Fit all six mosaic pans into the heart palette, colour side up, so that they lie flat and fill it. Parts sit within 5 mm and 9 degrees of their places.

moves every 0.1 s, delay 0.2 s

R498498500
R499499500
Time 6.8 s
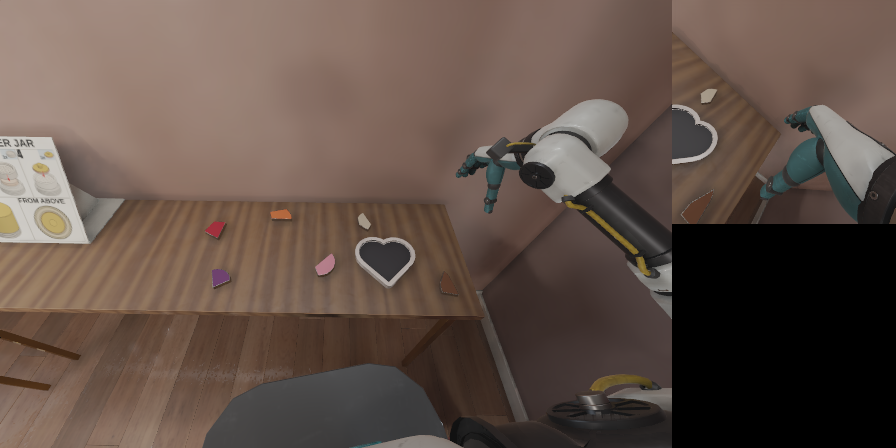C550 R580594356500600500485500599096t515488623i521606624m504606625r487607622l472604602e617574264

Re498500498
hold
R498499500e493504499
Re492504497
Re491501496
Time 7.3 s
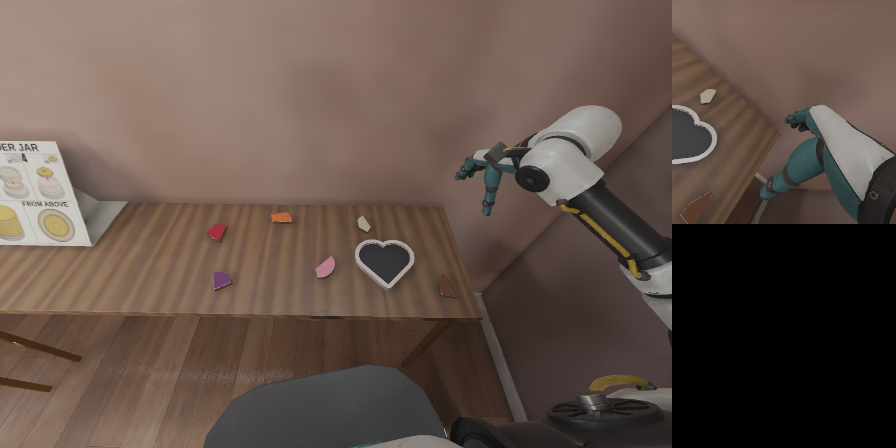C549 R580597357500600500485500599096t515488623i521606624m504606625r487607622l472604602e617577265

R498499500e491500496
Re491499496
R499499500e492497495
R499498500e494496496
Re496497497
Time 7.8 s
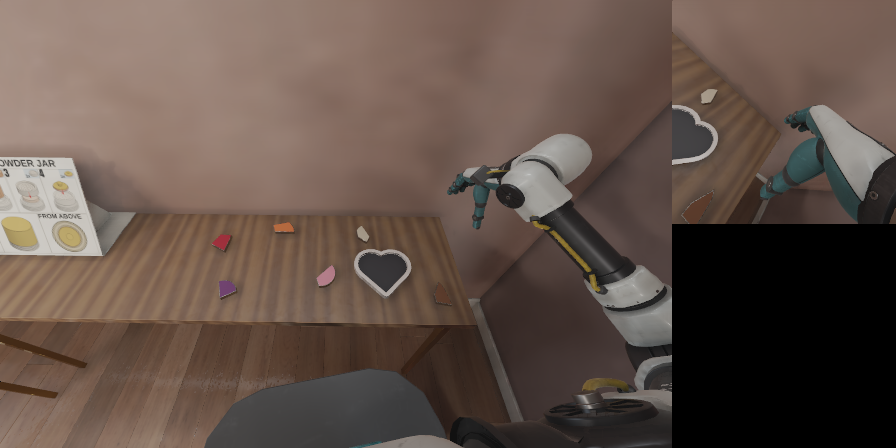C548 R579607360500600500485500599096t515488623i521606624m504606625r487607622l472604602e612588266

hold
hold
hold
hold
hold
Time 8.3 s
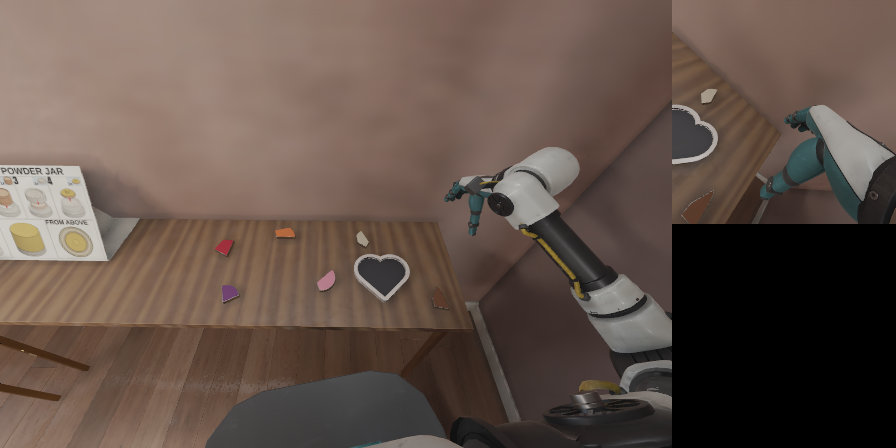C548 R579611360500600500485500599096t515488623i521606624m504606625r487607622l472604602e609592266

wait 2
Ri499500500m500493500r500499500
Ri497500500m500467494r500480501l501492504
Ri495500500m501444473r501448487l503463506
Ri495500500m502448456r502437457l507439486
Rm501471460r502457447l507445457
Rr502485460l504473453
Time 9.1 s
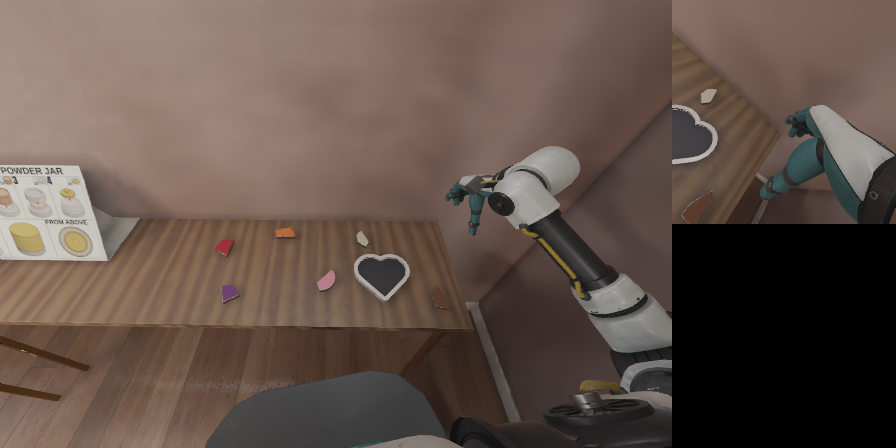C548 R579611360500600500485500599086t515488623i518605624m505573618r488583622l473592608e609592266

Rm501497492r501498486l501496471
Rm501500494r500500498l500500493
Rr500500497l500500497
Rl500500498
Rr500500498
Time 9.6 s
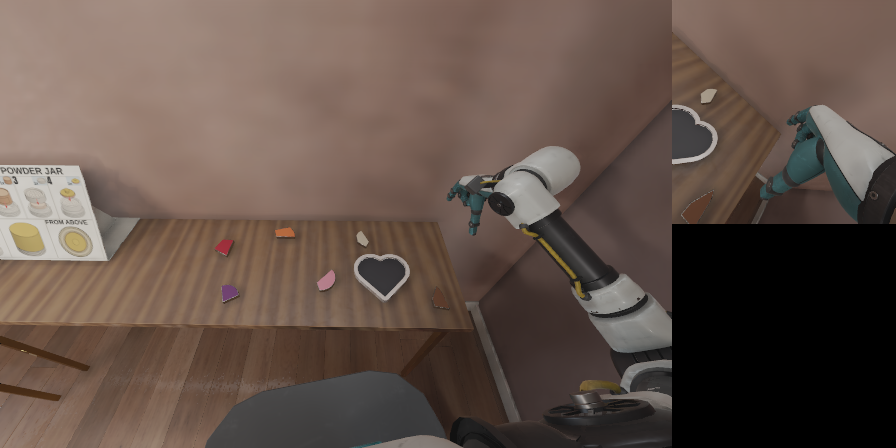C548 R579611360500600500485500599071t515488623i515605624m506543577r490540570l479539562e609592266

Rr500500499
R498498500500501500500t500507502i500488502
R496498501500504500500t500512502i500484502
R493498503500508500500t500511501i500491501
R489499505500516500500t500510500i500496500
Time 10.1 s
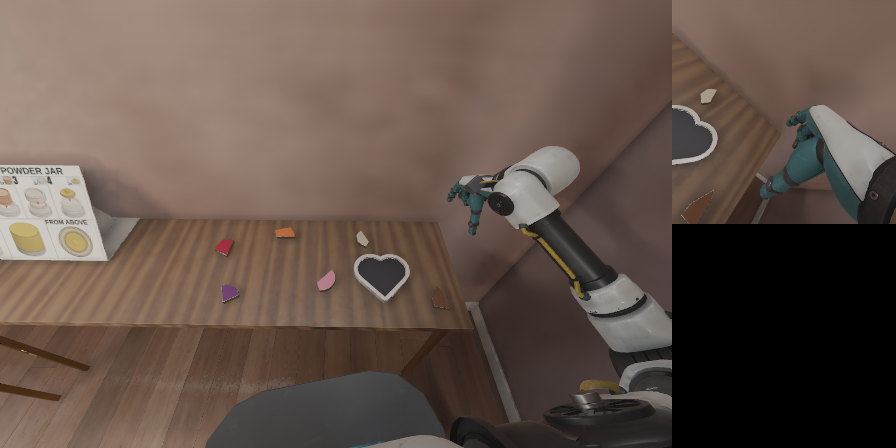C548 R579611361500600500486500599066t515491624i515599625m507544574r490540567l479539560e609592266

R485499507500522499500t499500500i500498500
R481499508500527499500t500501500
R479499509500528499500t500502500i500498500
R477501510500530499500t500508500i500494500m500500498r500500498l500501498
R476502510500533499500t500502500i500500499m500499500r500500499l501500500
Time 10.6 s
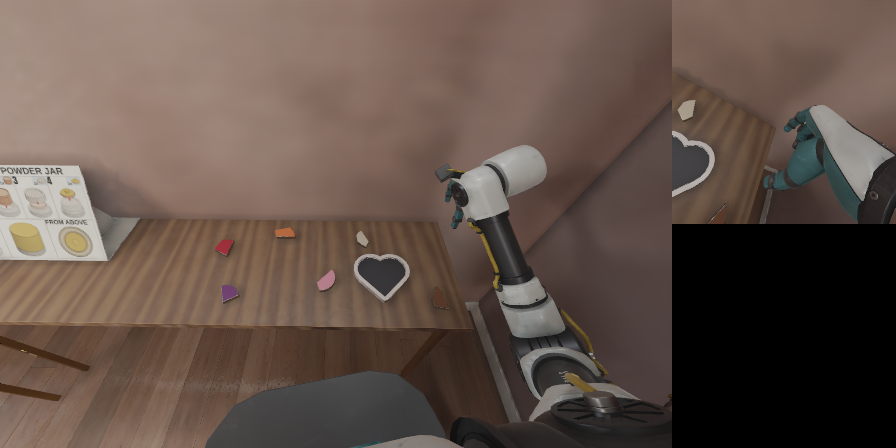C548 R573611364499600500518500598052t515500625i515590626m507544574r490540566l479539560e586611277

R474504511499537499500t500501500i500497500
R473507511499538499500i500503500r500500501l500500501
R472511511500538499500t500499499
R473518511500537499500
R475526511500536499500
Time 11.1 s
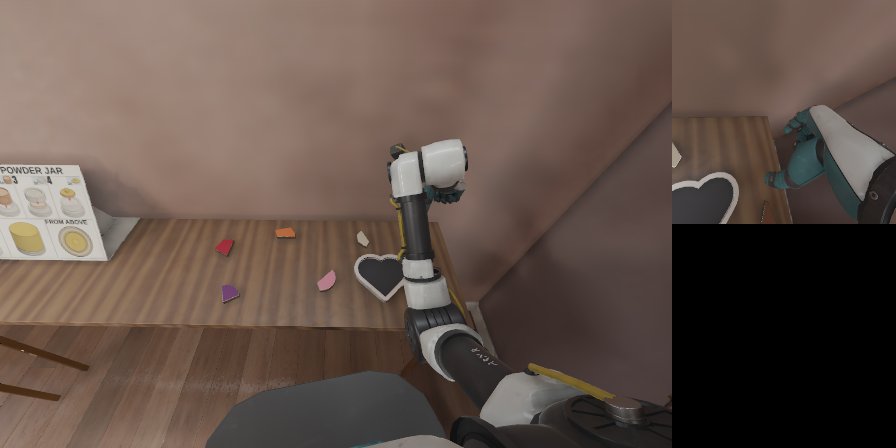C548 R562614370499600500570501572046t515504625i515588625m507543574r490540566l479539559e545617291

R478538510500532499500
R482549508500527499500
R487557505500520500500
R492560503501514500500
R495555501501508500500
